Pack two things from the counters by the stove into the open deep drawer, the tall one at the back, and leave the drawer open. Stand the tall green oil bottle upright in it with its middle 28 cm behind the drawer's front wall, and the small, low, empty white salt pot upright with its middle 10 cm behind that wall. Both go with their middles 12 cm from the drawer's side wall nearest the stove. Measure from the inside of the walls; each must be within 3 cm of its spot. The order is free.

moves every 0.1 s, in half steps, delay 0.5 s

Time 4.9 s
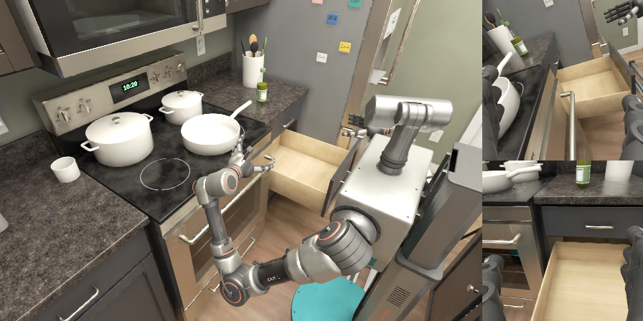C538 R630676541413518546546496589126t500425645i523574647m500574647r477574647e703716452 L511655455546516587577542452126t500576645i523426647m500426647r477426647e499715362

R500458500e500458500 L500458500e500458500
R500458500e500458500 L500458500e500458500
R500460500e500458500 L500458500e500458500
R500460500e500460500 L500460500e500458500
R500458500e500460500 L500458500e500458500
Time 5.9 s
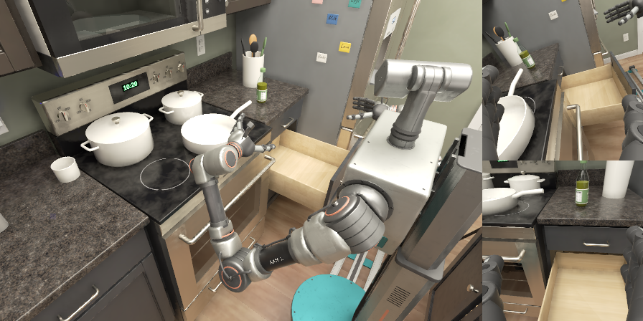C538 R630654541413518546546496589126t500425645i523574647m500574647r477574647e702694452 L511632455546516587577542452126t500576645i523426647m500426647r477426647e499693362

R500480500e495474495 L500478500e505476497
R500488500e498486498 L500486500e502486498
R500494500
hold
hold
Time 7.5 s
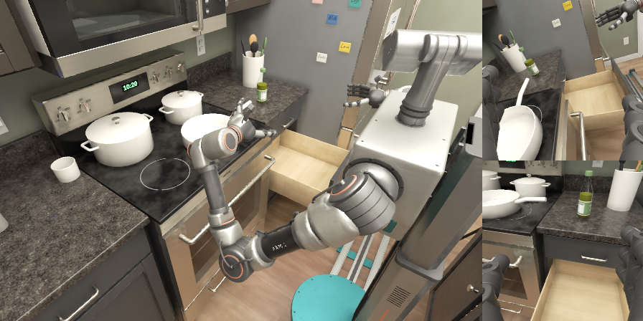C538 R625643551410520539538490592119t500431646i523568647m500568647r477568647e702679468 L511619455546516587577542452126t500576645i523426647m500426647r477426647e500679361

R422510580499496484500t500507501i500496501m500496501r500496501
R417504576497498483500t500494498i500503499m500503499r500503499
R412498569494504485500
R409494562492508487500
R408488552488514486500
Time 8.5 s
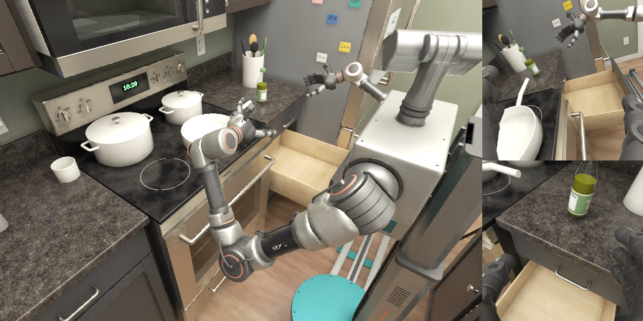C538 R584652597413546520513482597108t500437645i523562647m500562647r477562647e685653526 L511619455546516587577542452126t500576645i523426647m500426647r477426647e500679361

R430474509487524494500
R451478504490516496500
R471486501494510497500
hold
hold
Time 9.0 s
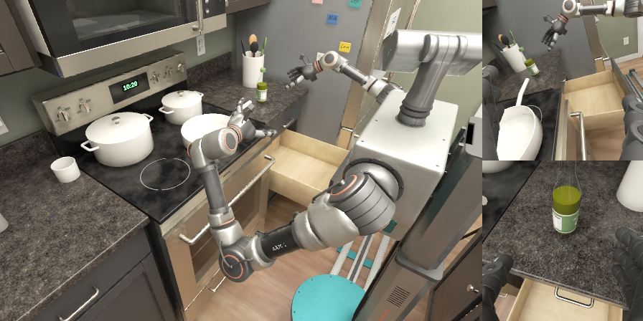C538 R561647607424559528530494595109t500436645i523563647m500563647r477563647e666640542 L512619455546516587577542452126t500576645i523426647m500426647r477426647e500679361

hold
hold
R489510506t500507500i500496500m500496500r500496500
R476520512t500512500i500490500m500490500r500490500
R463532518t500512500i500489500m500489500r500489500
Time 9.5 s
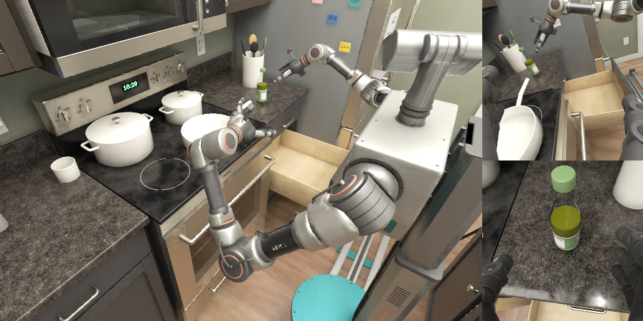C538 R549642608431564533543500591109t500436645i523563647m500563647r477563647e652638546 L511619455546516587577542452126t500576645i523426647m500426647r477426647e500679361

R454542521i500489500m500489500r500489500
R451546524t500505500i500496500m500496500r500496500
R451546526t500504500i500496500m500496500r500496500
R451544524t500497500i500498500m500498500r500498500
R454542521t500507501i500492500m500492500r500492500
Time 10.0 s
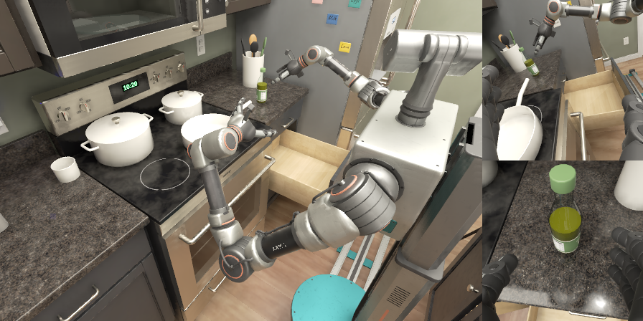C538 R546645610431564533542500591095t500443645i523557647m500557647r477557647e649639546 L512619455546516587577542452126t500576645i523426647m500426647r477426647e500679361

R465532517t500501500i500498500m500498500r500498500
R478520511t500506500i500498500m500498500r500498500
R491510507t500514499i500494500m500494500r500494500
Rt500500499i500501500m500501500r500501500
hold
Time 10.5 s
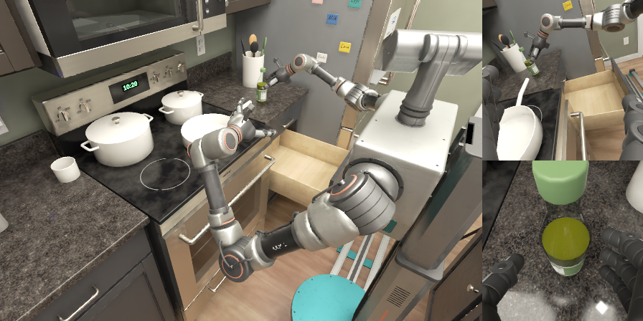C538 R532658617431564532542500591083t500448645i523549647m500549647r477548647e635642545 L511619455546516587577542452126t500576645i523426647m500426647r477426647e500679361

Ri500504500m500504500r500504500
hold
Rt500503500i500497500m500497500r500497500
Rt500505500i500496500m500496500r500496500
Rt500505500i500496500m500496500r500496500
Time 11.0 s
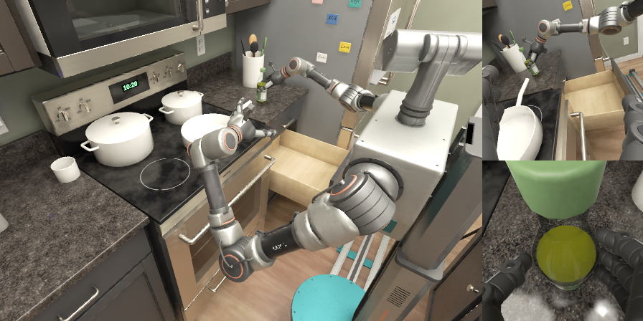C538 R528662619431564533542500591070t500456645i523544647m500544647r477544647e628643545 L511619455546516587577542452126t500576645i523426647m500426647r477426647e500679361

Rt500505500i500495500m500495500r500495500
Rt500505500i500495500m500495500r500495500
Rt500505500i500495500m500495500r500495500
Rt500505500i500495500m500500499r500495500
Rt500505500i500495500m500501500r500495500
Rt500505500i500495500m500501500r500495500
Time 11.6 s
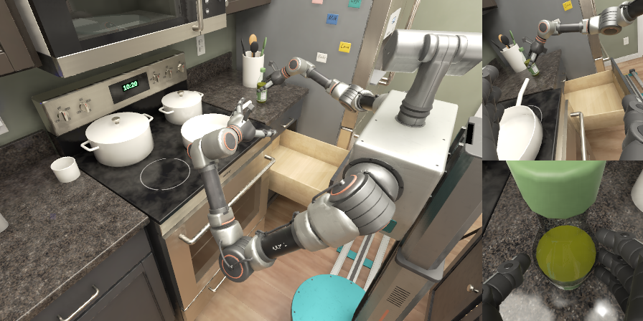C538 R528662619431564533542500591069t500456645i523543647m500543647r477543647e628643545 L511619455546516587577542452126t500576645i523426647m500426647r477426647e500679361

Rt500505500i500500499r500499500
Rt500505500i500501500
Rt500503500i500497500m500498500r500497500
Rt500510498i500492499m500494499r500492498
Rt500517496i500487498m500490499r500488498
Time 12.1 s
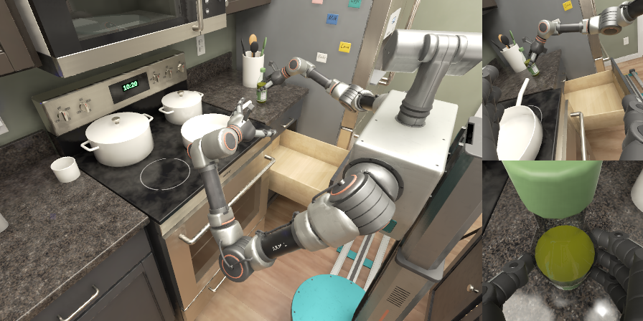C538 R528662619431564533542500591061t500462645i523537647m500540647r477537647e628643545 L511619455546516587577542452126t500576645i523426647m500426647r477426647e500679361

R500496500t500519495m500490499r500488498
R503482496t500520495i500487498m500490499r500487498
R510462491
R526440480
R544430467500502502500m500491499
R565448452e579502501
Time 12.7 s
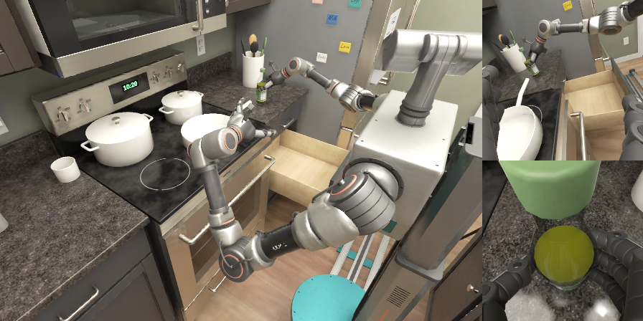C538 R528662619431564533542500591054t500466645i523535647m500538646r477534647e628643545 L511619455546516587577542452126t500576645i523426647m500426647r477426647e500679361

R577474438500502500500
R582490432500504500500
R582494430
R585498429498502500500
R582500430498502500500
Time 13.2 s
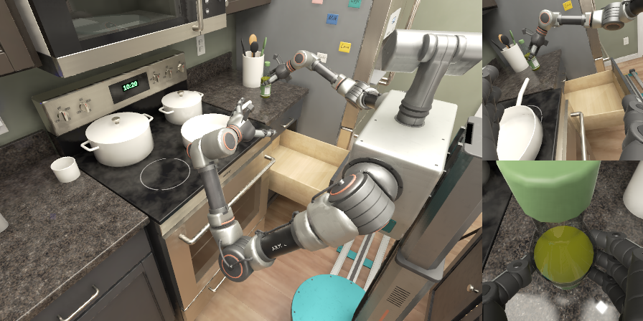C538 R535650614431564534544500590053t500466645i523534647m500537646r477534647e635640546 L511619455546516587577542452126t500576645i523426647m500426647r477426647e500679361

R568508442500502500500
R552514454500502500500e584394481
R543520458e563334484
R544536456498502500500e535320481
R548560455498504500500e511366482
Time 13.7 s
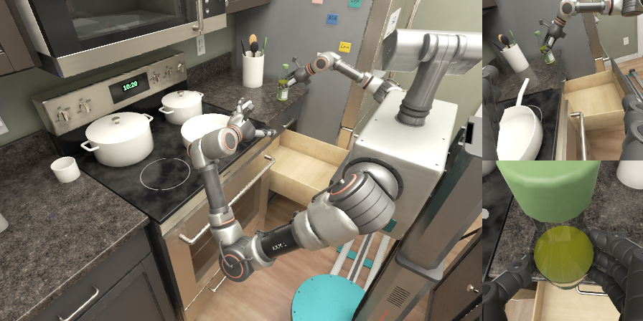C538 R557649596432564536547500588053t500466645i523534647m500537646r477534647e666637543 L511619455546516587577542452126t500576645i523426647m500426647r477426647e500679361

R542582466500506500500e504448490
R526598478500504500500e497522504
R510604489498504500500e494564511
R503604496498504500500
R500602498500504500500
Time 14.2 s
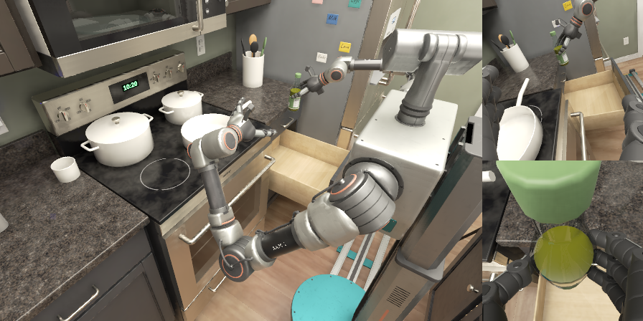C538 R570655584433564538549500587053t500466645i523534647m500537646r477534647e687603537 L511619455546516587577542452126t500576645i523426647m500426647r477426647e500678361

R499600496500504498500
R496602497500504498500
R496602497500504500500
R498602498500504500500
R498602500502504500500
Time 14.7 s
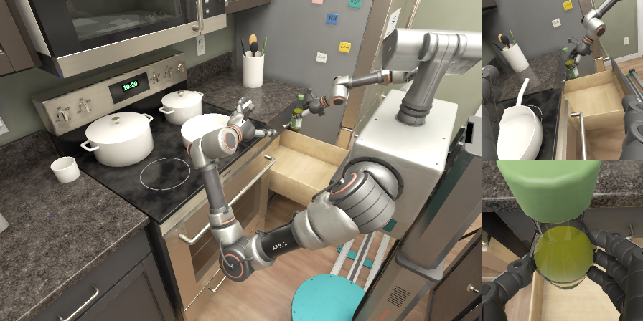C538 R576685579435564540553501585053t500466645i523534647m500537646r477534647e687608538 L511619455546516587577542452126t500576645i523426647m500426647r477426647e500678361

R498602500
R500602498500502498500
R498602500
R498602500500502500500
R500602500
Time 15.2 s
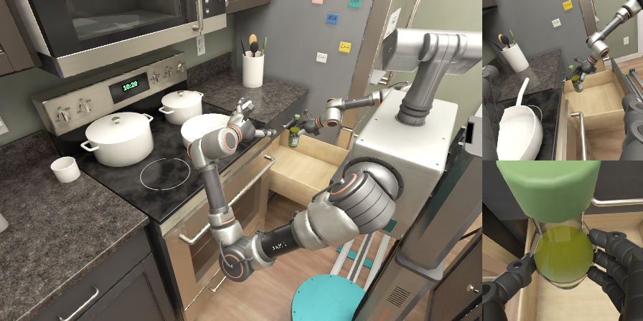C538 R575711579436565542556501583053t500466645i523534647m500537646r477534647e683633536 L511619455546516587577542452126t500576645i523426647m500426647r477426647e500678361

R502600500
R500594500
R500584502
R500564502
R502542500
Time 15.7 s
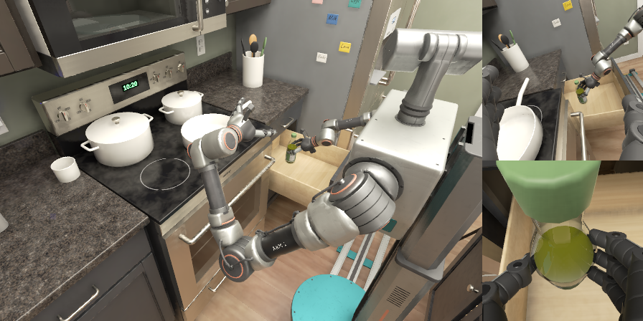C538 R574744579437565543557501582053t500466645i523534647m500537646r477534647e676655531 L511619455546516587577542452126t500576645i523426647m500426647r477426647e500678361

R502520500
R502504500
hold
hold
hold
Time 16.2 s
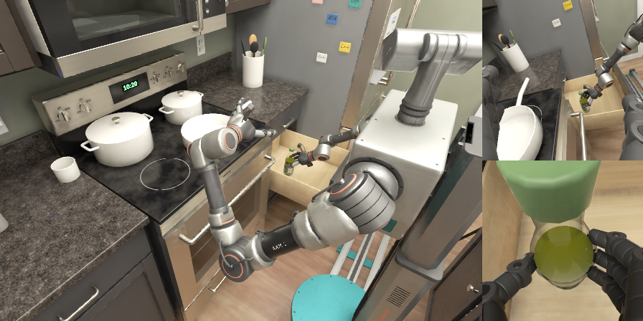C538 R574767579437564543557501582053t500466645i523534647m500537646r477534647e662667528 L511619455546516587577542452126t500576645i523426647m500426647r477426647e500678361

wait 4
R500512502
R499530504
R498542502
R498544502
R500536502
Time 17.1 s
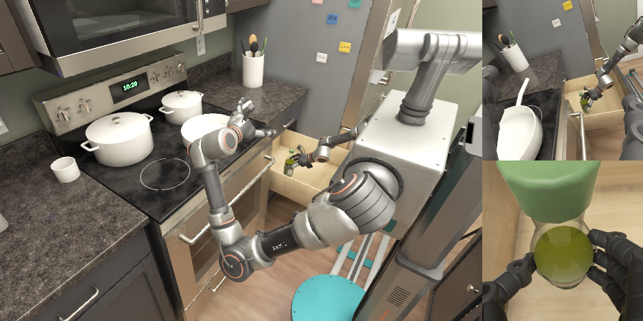C538 R574769579437565543557501582053t500466645i523534647m500537646r477534647e660668528 L511619455546516587577542452126t500576645i523426647m500426647r477426647e500678361

R502524502
R500510500
hold
hold
hold
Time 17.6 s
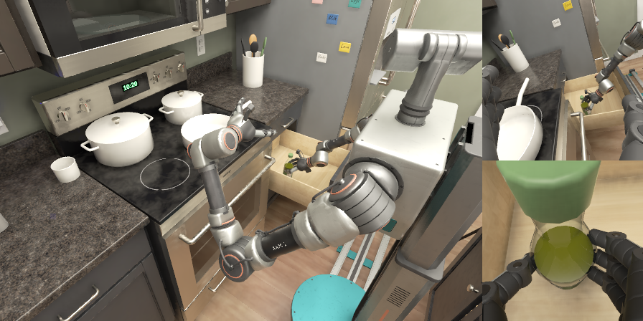C538 R573777580437564543557501582053t500466645i523534647m500537646r477534647e651672527 L511619455546516587577542452126t500576645i523426647m500426647r477426647e500678361

R504502499t500511498i500494499m500496500r500494499 L483500491499496496500t500494500i500506500m500506500r500506500
R504498499t500501500i500500501m500500501r500499500 L465500478499490492500t500489500i500511500m500511500r500511500
R502496498t500499500i500501500m500501500r500501500 L447502465500482488500t500495502i500502501m500502501r500502501
R502492500t500499500i500501500m500501500r500502500 L431500454499478484500t500488503i500505502m500505502r500505502
R502482498t500498500i500502500m500502500r500502500 L422502445497474479500t500499499i500504499m500504499r500504499e506508448
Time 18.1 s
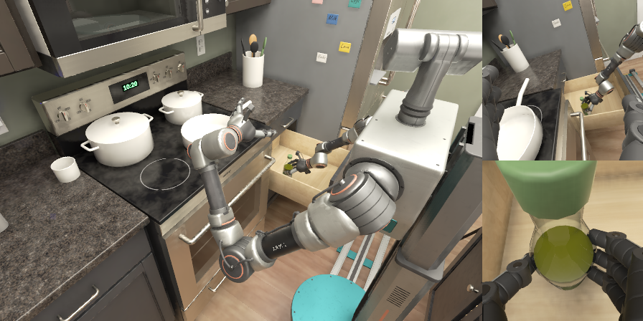C538 R573780580437564543557501582053t500466645i523534647m500537646r477534647e647673526 L511619455546516587577542452126t500576645i523426647m500426647r477426647e500678361

R507472495t500498500i500503500m500503500r500503500 L419502440498472477500i500502499m500502499r500502499
R510460491t500490500i500508500m500508500r500508500 L419502438497470479500t500502498i500501499m500501499r500501499
R511448492t500486500i500513500m500513500r500513500 L421502438497470479500t500499498i500501499m500501499r500501499
R512436488t500482500i500516500m500517500r500517500 L427504437497470479500t500491502i500505501m500505501r500505501
R513426484t500484500i500515500m500515500r500515500 L429504438497468481500t500499500i500501500m500501500r500501500e510500451
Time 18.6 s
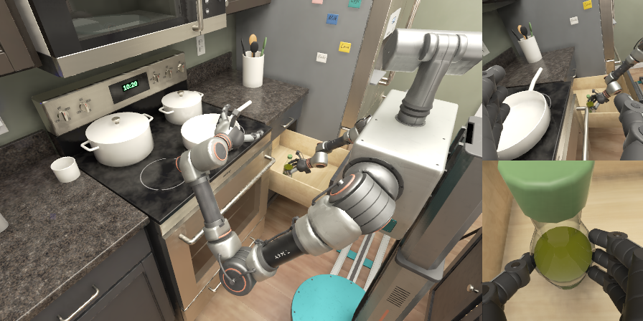C538 R573779580437565543557500582057t500463645i523536647m500539647r477535647e648673526 L500619448536513592586534461118t500567647i523432648m500432648r477432648e501680352

R511420482500496500500i500510499m500508499e576482484 L433504436495468483500t500495501i500503500m500503500r500503500e510496453
R509420479m500501499e565478484 L435504437495468481500t500488501i500506501m500506501r500506501e508492451
R508420477500494502500e558470493 L437504437495468481500t500499500i500500499m500500499r500500499e508490451
R504422474500492500500e549464500 L442504436495468483500t500505498i500497499m500497499r500497499e506488452
R503424472500492500500e541458507 L446504436492468485500t500508498e506486452
